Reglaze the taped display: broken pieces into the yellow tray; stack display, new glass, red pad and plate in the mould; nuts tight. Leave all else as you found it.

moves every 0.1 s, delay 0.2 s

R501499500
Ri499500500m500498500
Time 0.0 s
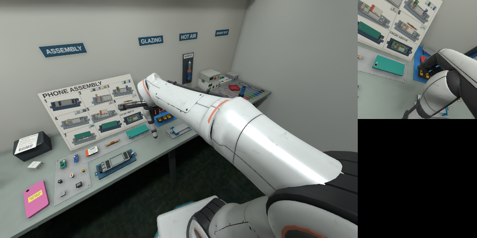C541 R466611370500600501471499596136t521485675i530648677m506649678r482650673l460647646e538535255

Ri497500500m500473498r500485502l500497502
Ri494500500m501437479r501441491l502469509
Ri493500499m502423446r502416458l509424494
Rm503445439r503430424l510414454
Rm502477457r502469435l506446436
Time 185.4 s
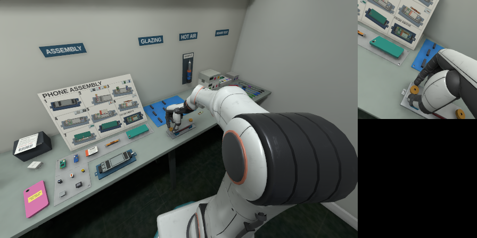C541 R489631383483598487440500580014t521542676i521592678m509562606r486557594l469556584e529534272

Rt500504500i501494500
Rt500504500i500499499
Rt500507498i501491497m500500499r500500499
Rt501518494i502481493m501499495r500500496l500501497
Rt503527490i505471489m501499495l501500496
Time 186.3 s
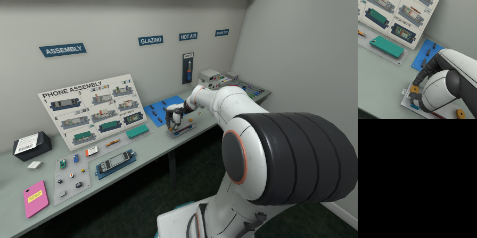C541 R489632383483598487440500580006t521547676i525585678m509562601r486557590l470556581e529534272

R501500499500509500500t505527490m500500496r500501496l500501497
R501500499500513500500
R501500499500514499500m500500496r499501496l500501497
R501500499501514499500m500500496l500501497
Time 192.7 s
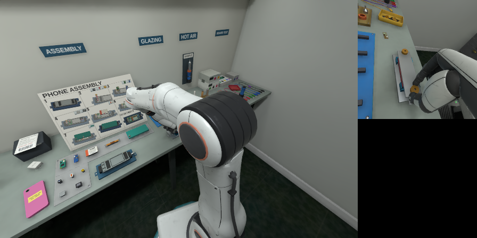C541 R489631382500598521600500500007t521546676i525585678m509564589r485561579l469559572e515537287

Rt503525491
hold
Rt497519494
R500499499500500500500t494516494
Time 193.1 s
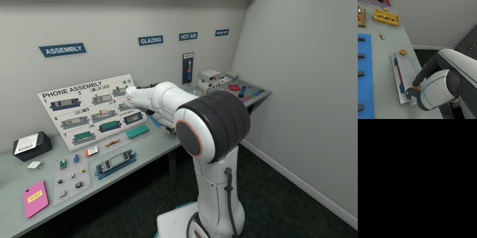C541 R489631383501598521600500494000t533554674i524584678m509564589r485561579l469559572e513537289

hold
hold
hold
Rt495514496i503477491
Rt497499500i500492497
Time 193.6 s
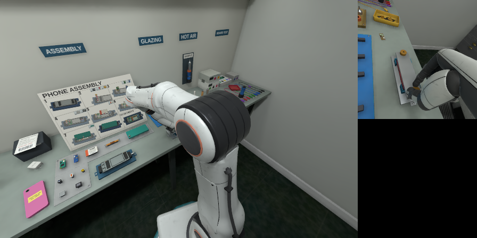C541 R489631383501598521600500494000t532555674i524583678m509564589r485561579l469559572e513537289

R498502497t499493502i499503501
Rt499492502i499504501
Rt499491502i500504500
Rt498492502i500503500
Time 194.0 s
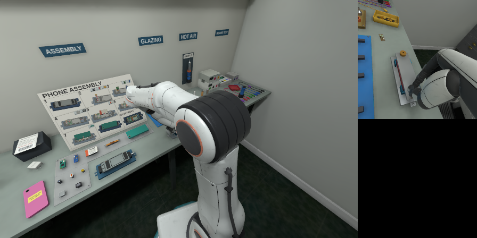C541 R489631384501598521600500494000t533561671i524582677m509564589r485561579l469559572e513537289

Rt498490503i500505500m500500501r501500501l499500501
Rt492485503i498507500m500500503r501499502l499500504
Rt489483503i498508500m500498510r501497509l500498504
Rt489487502i498504500m500499506r500498505l501497508
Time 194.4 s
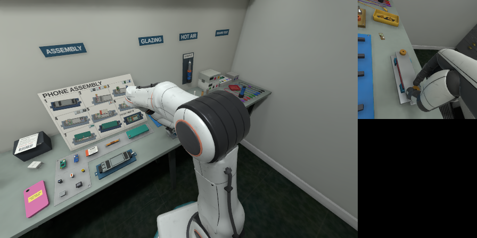C541 R489631383501598521600500494003t533552673i524588678m509564589r486561580l469559573e513538289

Rt495496501m500499509r500496506l501498505
R501496498t499499500i500502500m500500508r499497505l501500504
R500492496499501500500l501500502
R500489495i500501500r500500503l501500502
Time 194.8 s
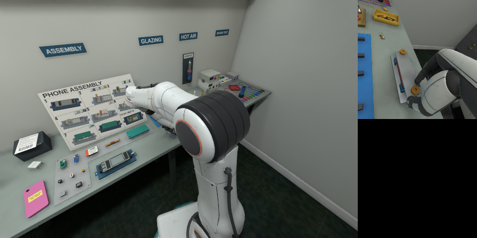C541 R489631383501598521600500494022t521535677i522595678m509562597r486558587l469556580e513538289

R500489497m500500502r500501502l501500502
R501493498r500501502l500499502
R501497499r500501502
Rl500499501
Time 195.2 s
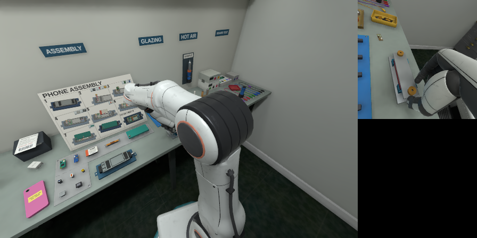C541 R489628381502598520600500493022t521536676i522597678m509562604r486556592l470557583e514537288

Rr500501501
hold
Rl501500500
hold
R501500500
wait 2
R501494500
R502487500501499501500t500496500i500503500
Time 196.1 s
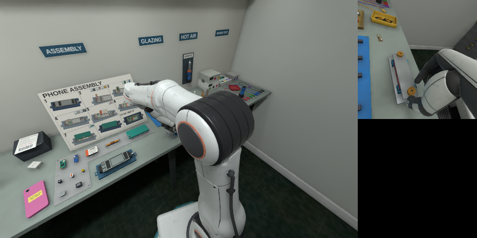C541 R489627381502598520600500493022t521536676i522597678m509562605r486557594l470555585e514537288

R502478499501497501500t500492500i500507500
R502472499501494501500
R503473499502490501500i499504500
R505478498503486501500
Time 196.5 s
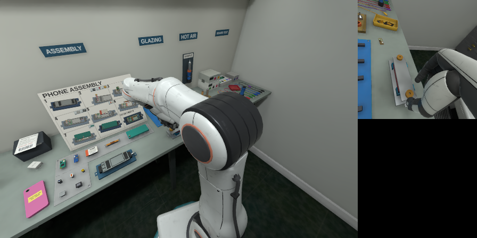C541 R489620381500598521600501497030t521531676i522602678m509562605r486557594l470555585e516536285

R505483498504484501500
R505485498504483501500
R505485499504482501500
R505485499504482501500
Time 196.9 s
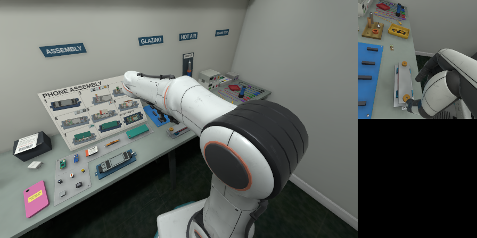C541 R490612381494597524598502518033t521528676i521604678m509562605r486557594l470555585e523534276

R505485498504483501500
R505485498504483501500
R505487499504485501500
R504489500503487501500
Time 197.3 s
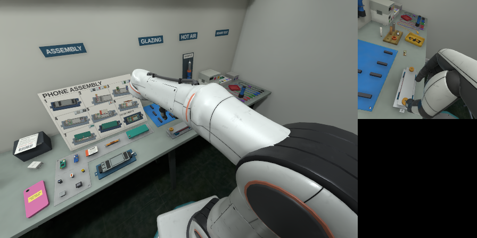C541 R491605381485595527590501544034t521528676i521604678m509562605r486557594l470555585e532534264

R503492500502491501500
R502495499501495501500
hold
R501499500
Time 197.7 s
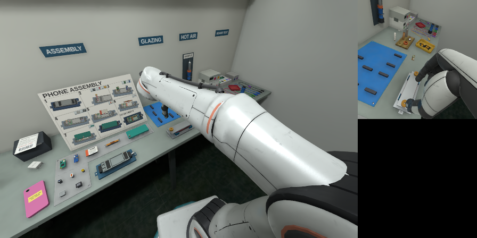C541 R492601381480594527581501559034t521528676i521604678m509562605r486557594l470555585e537535255

hold
hold
hold
hold
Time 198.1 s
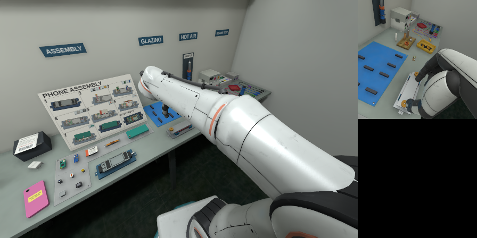C541 R492601381479594527580501560034t521528676i521604678m509562605r486557594l470555585e538535254

hold
hold
hold
hold
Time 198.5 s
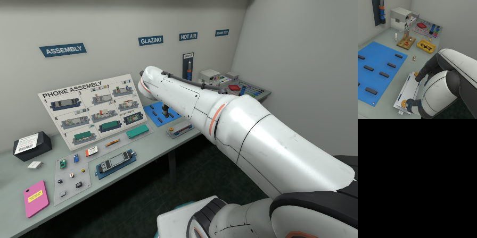C541 R492601381479594527580501560034t521528676i521604678m509562605r486557594l470555585e538535254

done
